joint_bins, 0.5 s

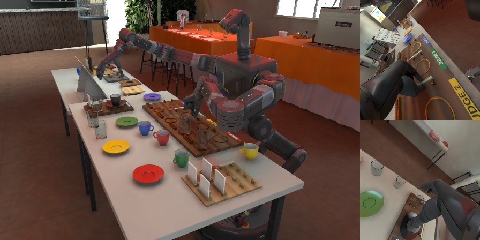R joints 110 54 -77 80 -103 80 -155, 621 -357 227, 0 0 -100, 100 0 0, 96, tips 15 -12 123, 21 106 124, 4 106 125, -13 107 122, -28 104 102. L joints 92 23 -86 132 68 -59 26, 280 -74 56, 2 -5 -100, -6 100 -5, 0, tips 16 -36 124, 16 -55 126, 7 -44 66, -10 -42 59, -22 -41 53. Torso joints 187. Base. Camera 965 1095 622, -42 -81 -40, -89 45 1

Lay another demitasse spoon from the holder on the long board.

128 128 128 128 128 128 128 255 128 128 128 128 128 128 128 128 128 128 128 128 128 128 128 127 130 128 128 128 129 126 0 128 128 128 128 128 128 128 128 128 128 128 128 128 128 128 128 128 128 128
